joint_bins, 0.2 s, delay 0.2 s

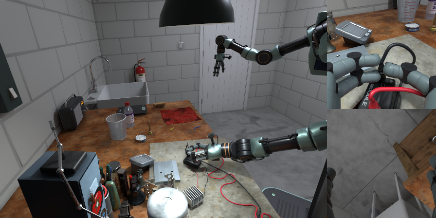R joints 58 0 58 0 -116 -90, 657 -237 1092, 0 0 -100, 0 100 0, 126, tips 0 -75 146, 12 74 147, -12 74 147. L joints -28 44 87 88 24 47, 471 572 924, 93 32 -20, 30 -95 -11, 2, tips 0 11 129, 12 -9 130, -12 -8 130. Torso joints 816. Camera 124 1151 1410, 57 -72 -39, -80 -60 -6

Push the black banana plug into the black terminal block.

128 128 128 128 128 128 255 128 128 128 128 128 128 128 128 128 129 126 126 123 127 131 0 128 128 128 128 128 128 128 128 128 128
